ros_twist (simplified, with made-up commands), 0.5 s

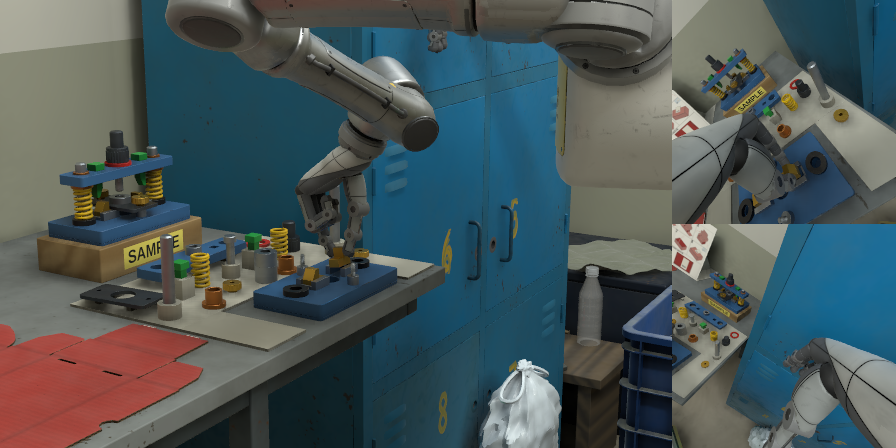R 288 -455 312, -11 12 -99, 94 -31 -14, 104, tips 9 -10 133, 25 112 135, 7 113 135, -11 113 131. L 427 -134 55, -12 9 -99, -94 32 15, 3, tips 16 -37 134, 17 -64 135, 7 -48 68, -11 -47 60. Camera 89 1317 466, 22 -94 -25, -97 -23 -1

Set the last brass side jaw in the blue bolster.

right_twist: {linear: {x: 0.000, y: 0.000, z: 0.000}, angular: {x: 0.00, y: 0.00, z: 0.00}}
right_gripper: {position: 0.104}
right_thumb: {thumb_x: 0.000, thumb_y: 0.000, thumb_z: 0.000}
right_index: {index_x: 0.000, index_y: 0.000, index_z: 0.000}
right_middle: {middle_x: 0.000, middle_y: 0.000, middle_z: 0.000}
right_ring: {ring_x: 0.000, ring_y: 0.000, ring_z: 0.000}
left_twist: {linear: {x: -0.007, y: 0.002, z: -0.010}, angular: {x: -0.09, y: -0.26, z: 0.00}}
left_gripper: {position: 0.000}
left_thumb: {thumb_x: 0.000, thumb_y: 0.000, thumb_z: 0.000}
left_index: {index_x: 0.000, index_y: 0.000, index_z: 0.000}
left_middle: {middle_x: 0.000, middle_y: 0.000, middle_z: 0.000}
left_ring: {ring_x: 0.000, ring_y: 0.000, ring_z: 0.000}
